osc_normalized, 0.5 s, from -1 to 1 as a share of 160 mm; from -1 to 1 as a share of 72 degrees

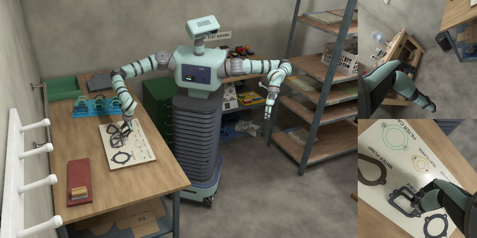R 551 -335 69, 42 -61 -67, -35 57 -74, 0, tips 12 35 104, 18 44 106, 3 46 105. L 322 459 223, 0 0 -100, -100 0 0, 81, tips 13 10 103, 18 -89 104, 3 -89 105. Base. Camera 1857 388 1126, -81 -23 -54, -28 96 1

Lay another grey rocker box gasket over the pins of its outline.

[0.003, 0.014, -0.081, 0.012, -0.018, 0.021, 1.00, 0.000, 0.000, 0.000, 0.000, 0.000, 0.000, 0.000, 0.000, 0.000, 0.000, 0.000, 0.000, 0.000, 0.000, 0.000, -1.00, 0.000, 0.000, 0.000, 0.000, 0.000, 0.000, 0.000, 0.000, 0.000, 0.000, 0.000, 0.000]
